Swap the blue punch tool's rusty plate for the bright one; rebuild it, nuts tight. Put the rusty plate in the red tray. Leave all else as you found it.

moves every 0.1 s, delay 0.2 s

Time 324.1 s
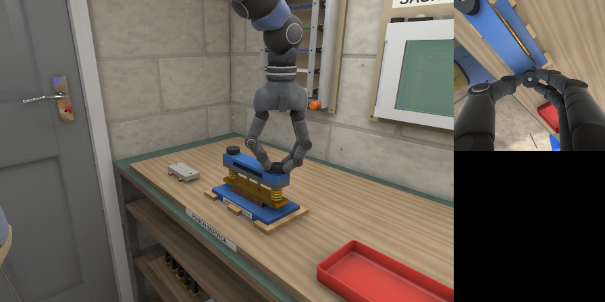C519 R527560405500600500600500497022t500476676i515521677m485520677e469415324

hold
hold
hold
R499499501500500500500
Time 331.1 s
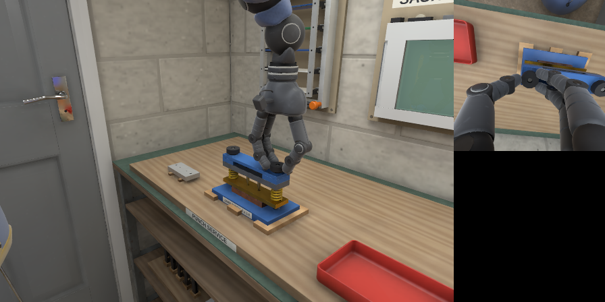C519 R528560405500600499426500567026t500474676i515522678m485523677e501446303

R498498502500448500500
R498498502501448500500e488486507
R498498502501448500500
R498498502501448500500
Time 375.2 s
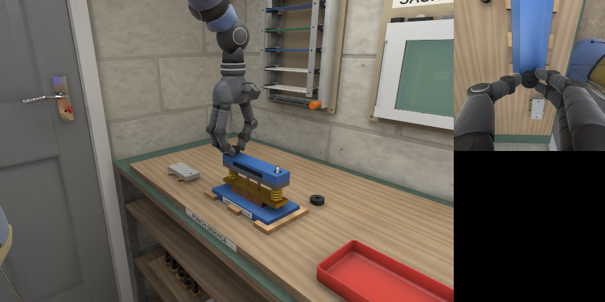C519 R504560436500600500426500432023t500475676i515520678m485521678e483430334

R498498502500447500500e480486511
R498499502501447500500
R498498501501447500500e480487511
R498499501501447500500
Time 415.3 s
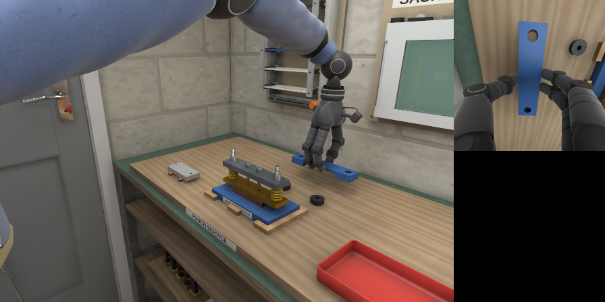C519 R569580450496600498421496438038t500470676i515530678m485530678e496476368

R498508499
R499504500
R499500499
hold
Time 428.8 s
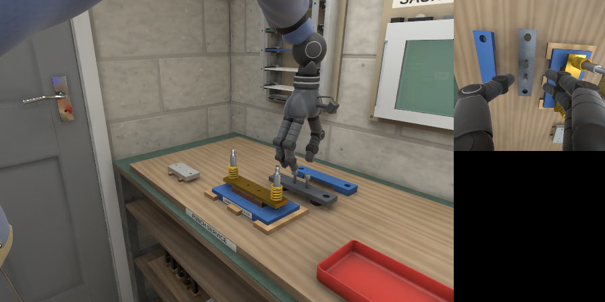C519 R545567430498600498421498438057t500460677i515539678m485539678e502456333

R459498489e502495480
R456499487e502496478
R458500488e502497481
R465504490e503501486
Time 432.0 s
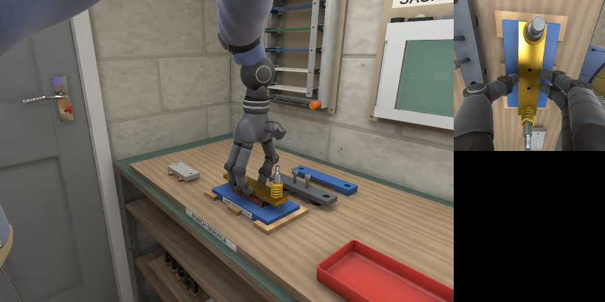C519 R516577421498600499421498439038t500469676i515530678m485530678e505456318

R499466501
R499467501e490483499
R499469500e490484500
R500469501e490485500
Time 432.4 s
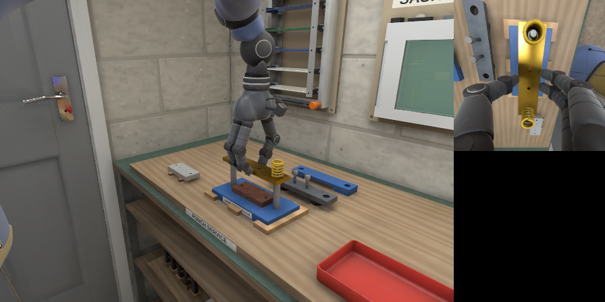C519 R516564421498600499421498439038t500469676i515530678m485530678e502449317

R500472501e492488501
R504477503e493491505
R508483506e495495509
R513491509e498501513
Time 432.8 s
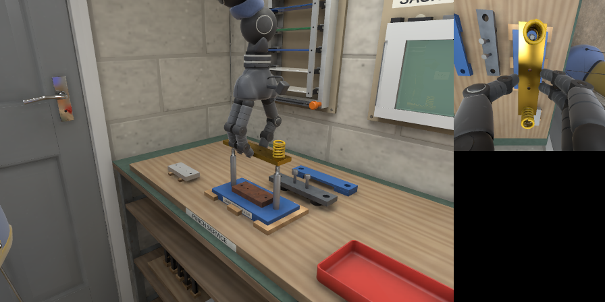C519 R517553421498600499421498439038t500469676i515530678m485530678e498443316

R518497510e500504516
R525503513e501508521
R531505517500499500500e502511527
R537508521e502515534
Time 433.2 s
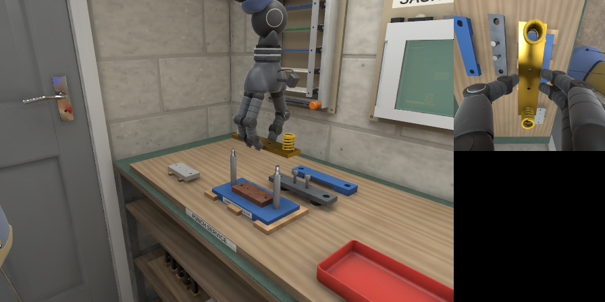C519 R523552425498600499421497439038t500469676i515530678m485530678e497443320

R541509523e501517538
R543509524e500520541
R543508523e499522543
R539507521500500499500e497522542
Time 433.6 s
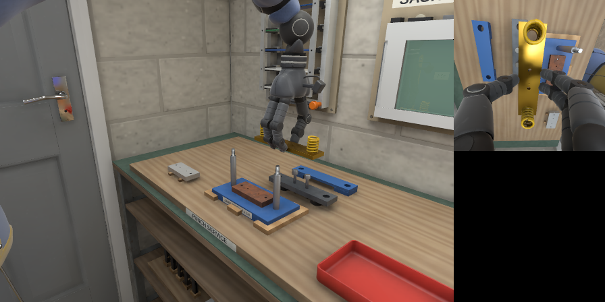C519 R542558435496600498421496438038t500469676i515530678m485530678e497451338

R534507519e496522540
R527509516e497522534
R521513512e499524527
R513519508e503523518
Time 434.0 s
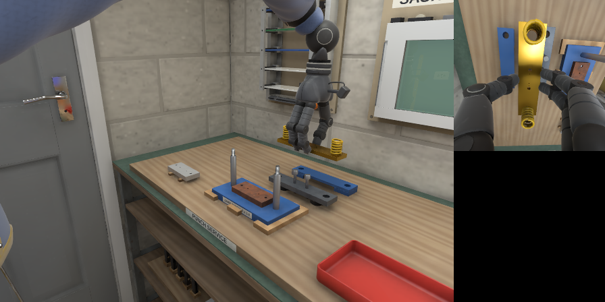C519 R558562443496600498421496438038t500469676i515530678m485530678e496459353

R507523504e506521510
R502520502e506517505
R499515500e505513502
R498506500
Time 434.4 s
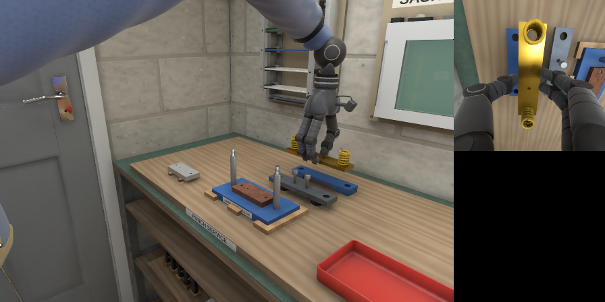C519 R562571445497600498421496438038t500469676i515530678m485530678e497465358

hold
hold
Rt500527490i500479492
hold
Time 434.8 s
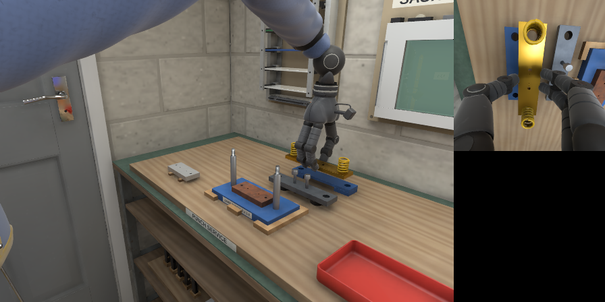C519 R562575445497600498421497438038t500469676i515530678m485530678e499468357

hold
hold
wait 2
R503499503
R508502507
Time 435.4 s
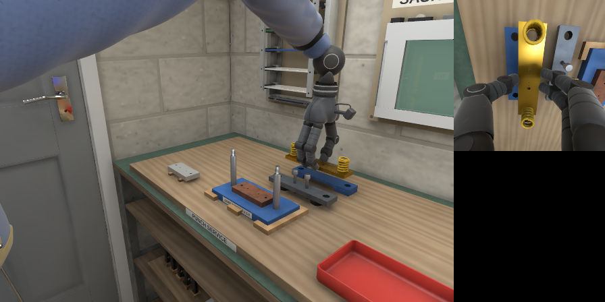C519 R562575445497600498421497438038t500469676i515529678m485530678e499468357

R511505511
R512507511
R510509509500501499500
R506511505
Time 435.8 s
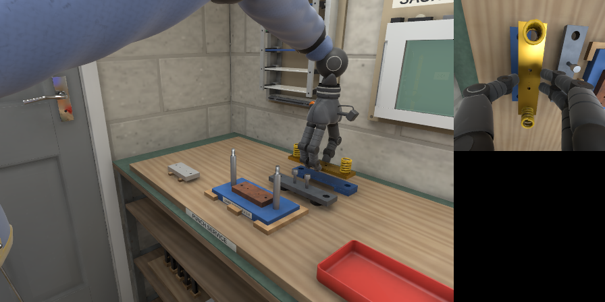C519 R566577447497600498421496438038t500469676i515529678m485530678e498471362

R501511503
R500509501
R499506500
R499504499
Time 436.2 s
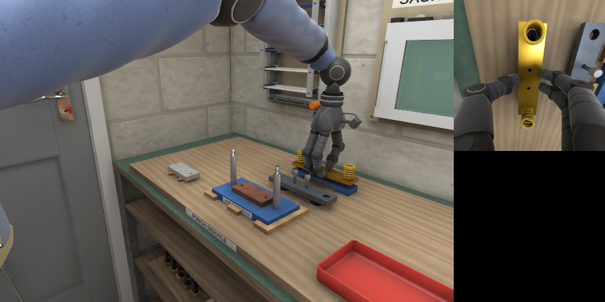C519 R569583450497600498421497439038t500469676i515529678m485530678e498478367

hold
R498499500
R498499500
hold
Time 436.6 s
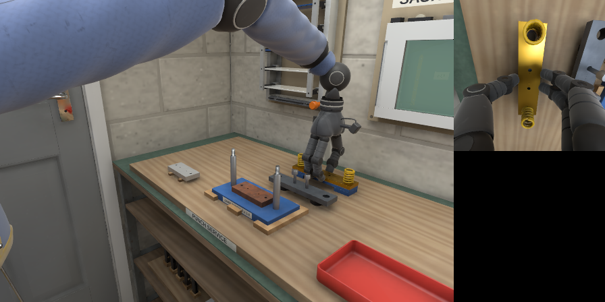C519 R569586450498600498421497439038t500469676i515529677m485530678e498479367

R499497500
hold
hold
hold
R498496500
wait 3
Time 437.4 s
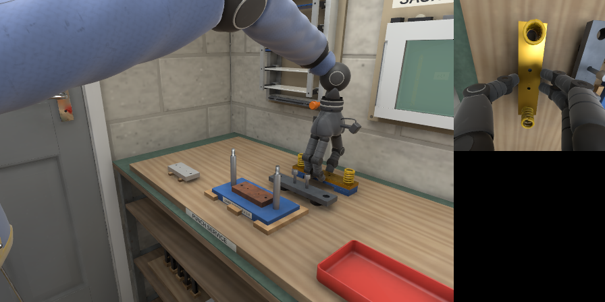C519 R569585450498600498421497439038t500469676i515529677m485530678e498479367

Rt500526491i500480493m500479493
R499500500t500513496i500490497m500490497
R498501500t500499500i500500501m500500501
R498501499t500498500i500501500m500501500
Rt500497500i500503500m500503500
Rt500497500i500504500m500504500
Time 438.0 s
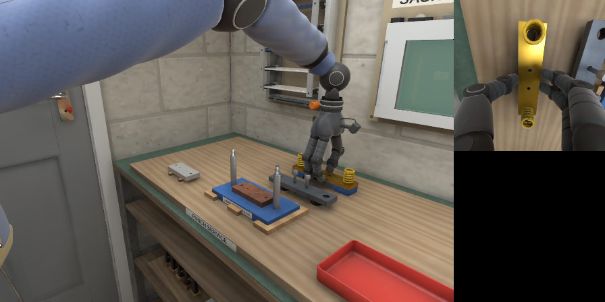C519 R569585450498600498421497439040t500468676i515530678m485531678e498479367

Rt500492500i500509500m500510500
Rt500491500i500509500m500509500
Rt500493500
R499499500
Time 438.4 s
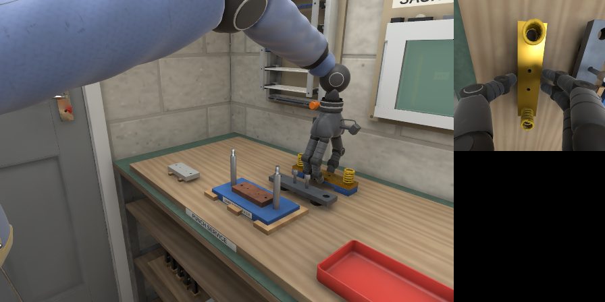C519 R569586450498600498421497439055t500460676i515538678m485538678e498479366

hold
hold
R498497500
R498491500
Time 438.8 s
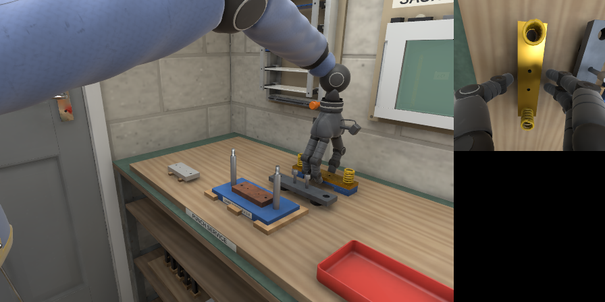C519 R569586450498600498421497439062t500457676i515541678m485541678e498480367

R499483500
R499472500
R498465500
R496463499
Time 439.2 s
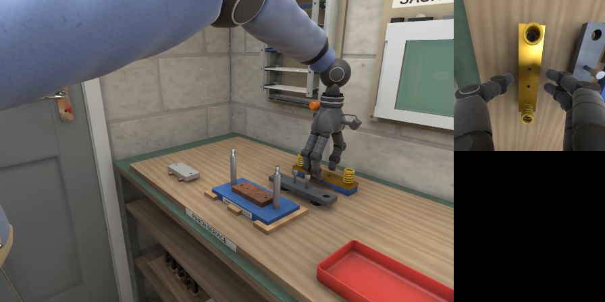C519 R569580450498600498421497439062t500457676i515541678m485541678e497476367

R493469497
R487477493
R479485488500500500500
R471492483
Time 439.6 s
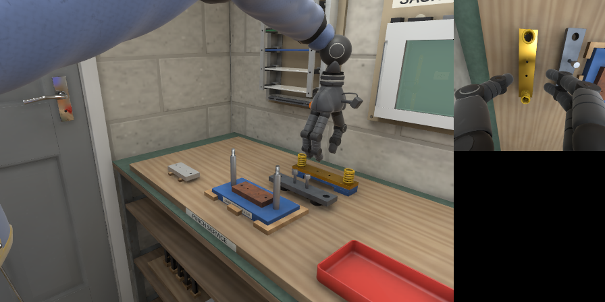C519 R567568449498600498421497439062t500457676i515541678m485541678e494470367

R464496480
R456498476
R449499473
R446499471
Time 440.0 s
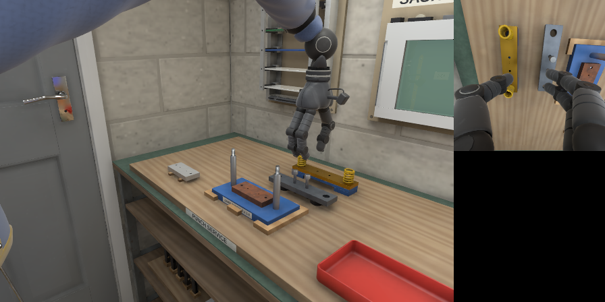C519 R554565442499600499421498439062t500457676i515541678m485541678e498460351

R446498471e507488457
R450499474500500501500e504490464
R456500478
R463505481
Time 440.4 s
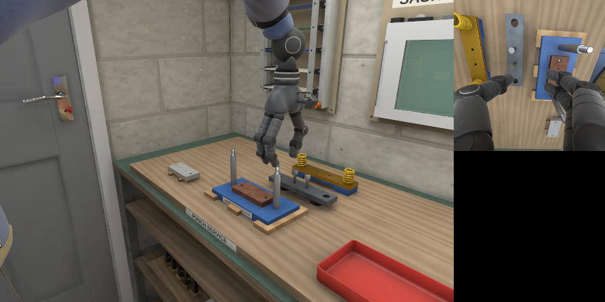C519 R532565430499600499421499439062t500457676i515541678m485541678e502453330

R470510484
R479519489
R486525493
R492528497
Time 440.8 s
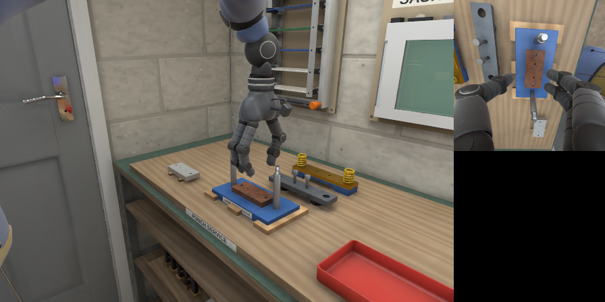C519 R518568422499600499421499439062t500457676i515541678m485541678e503452319

R496526500
R499522501e506513505
R499517500
R498509500
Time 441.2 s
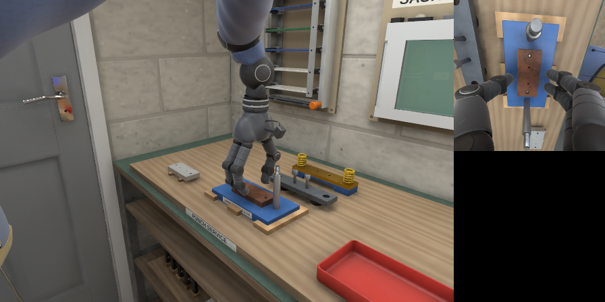C519 R516581421498600499421498439062t500457676i515541678m485541678e507459319

hold
R499499501
hold
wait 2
R500499501t500504500i500495500m500495500
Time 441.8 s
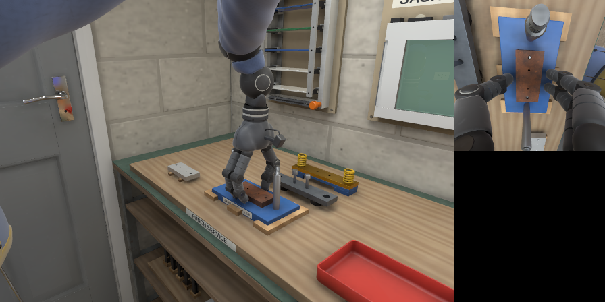C519 R516584421498600499421498439062t500457676i515541678m485541678e508461319

R500500501
Rt500504500m500495500
Rt500504500i500495500m500495500
Rt500504500i500495500m500495500
Rt500504500i500495500m500495500
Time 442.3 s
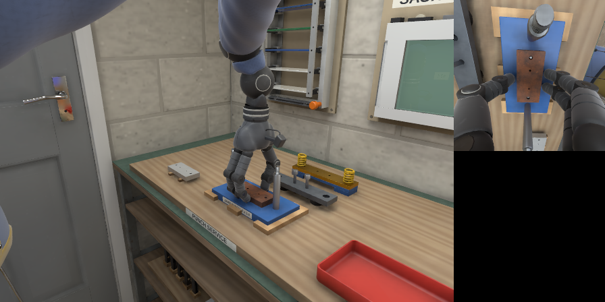C519 R516584421498600499421498439054t500460676i515537678m485537678e508461319

Rt500504500i500500501m500499500
Rt500504500i500501500
Rt500500501i500499500m500499500
Rt500509498i500490498m500490498
Rt500519494i500482495m500481495
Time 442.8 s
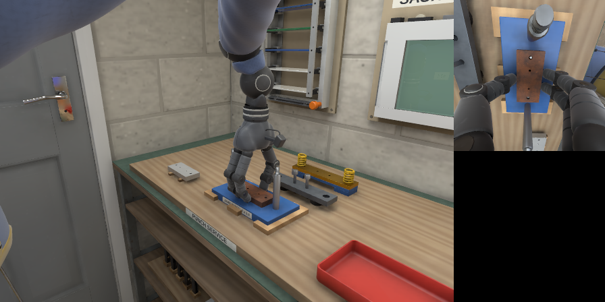C519 R516584421499600499421498439047t500464677i515534678m485534679e508461319

R499500501t500528491i500477493m500476493
R499499501
R499494501t500527491i500477493m500476493
R499489501
R499482501
R499475501
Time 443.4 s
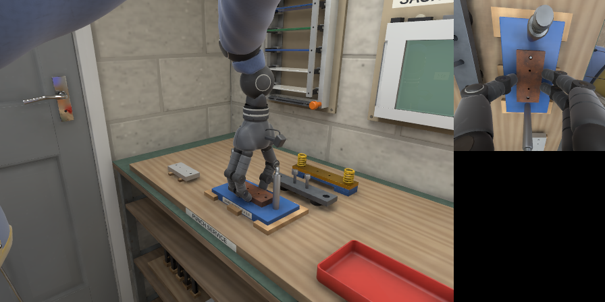C519 R516583421498600499421498439044t500466676i515532678m485532678e508460319

R499463501
R499455500
R499451501e486475497
R499453500e485475498
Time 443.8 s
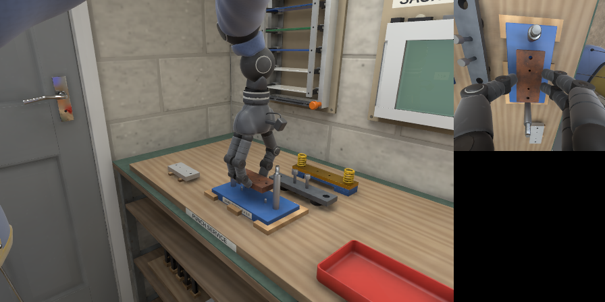C519 R516572421498600499421498439044t500466676i515532678m485532678e505456318

R500458499e486478498
R503466496e485477497
R507476488e484477494
R511484481e490484487
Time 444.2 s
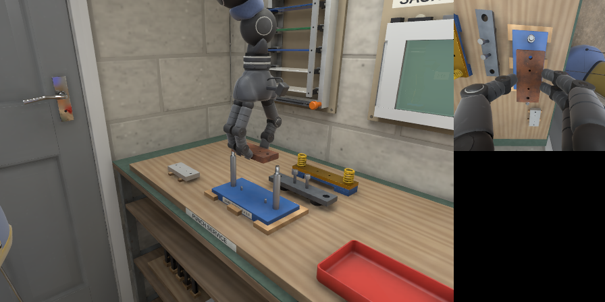C519 R516554420498600499421498439044t500466676i515532678m485532678e499445315

R515493473e498494480
R520498467e503500475
R525501459e505503469
R529501451499500500500e504503464
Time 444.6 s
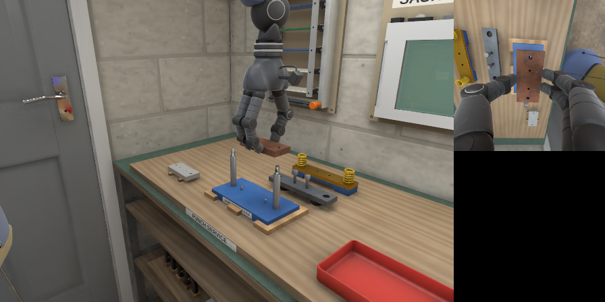C519 R523550409498600499421498439044t500466676i515532678m485532678e495438306

R531502447e503504462
R531504446e503506462
R530509450e504509466
R527515454499500500500e509517468
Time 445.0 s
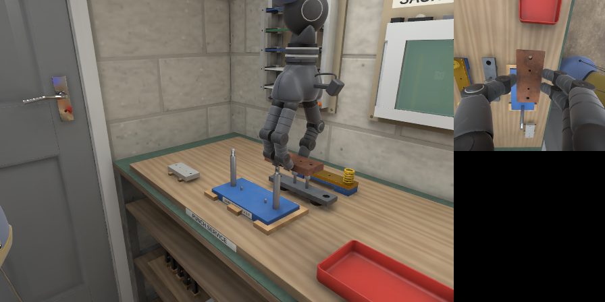C519 R536552387498600499421497439044t500466676i515532678m485532678e496440289

R526519457
R526521457
R525520458
R524520458
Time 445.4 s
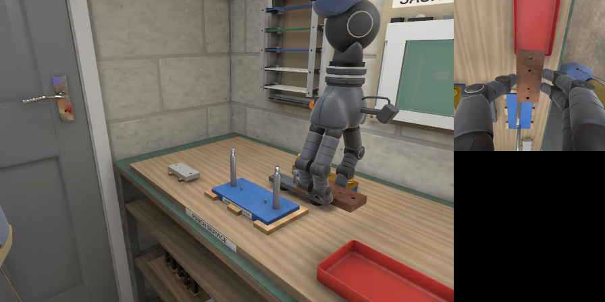C519 R548561367497600498421497439044t500466676i515532678m485532678e499446275

R522518462e504514479
R520516466e503512483
R515511475e503510488
R510506483e502508492
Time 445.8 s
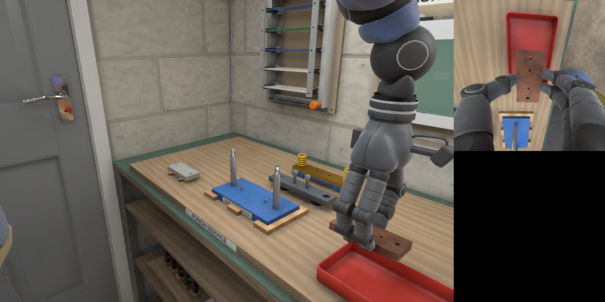C519 R558570350497600498421497439044t500466676i515532678m485532678e501452265

R504501492e502504498
Re501502501
hold
hold
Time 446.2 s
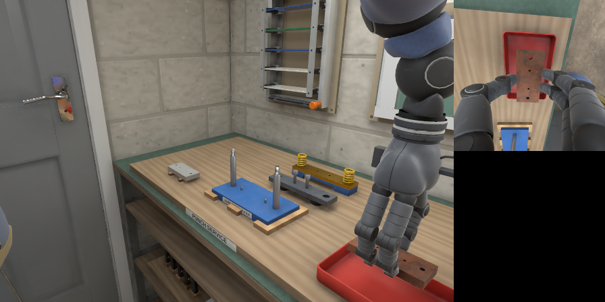C519 R561573345497600498421497439044t500466676i515532678m485532678e501454263

hold
hold
hold
R499496502
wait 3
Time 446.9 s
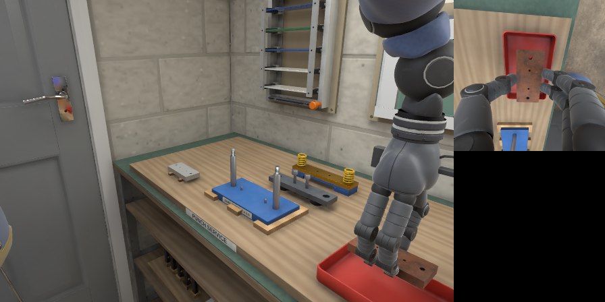C519 R561573346498600498421497439044t500466676i515532678m485532678e501454263

R499503501
R499510501
R499517501
R499519501e511521498
